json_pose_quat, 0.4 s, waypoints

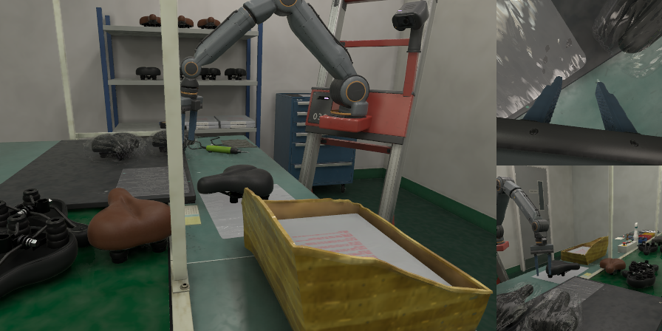R 474 -477 152, 2 -13 -99, -99 -16 1, 58. Camera 1402 536 423, -77 -58 -27, -61 80 1
{"arm": {"position": [0.474, -0.477, 0.152], "rotation": [0.044, 0.761, -0.646, 0.047], "gripper": 0.058}}

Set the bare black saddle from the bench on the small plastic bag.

{"arm": {"position": [0.503, -0.449, 0.145], "rotation": [0.083, 0.790, -0.581, 0.178], "gripper": 0.118}}
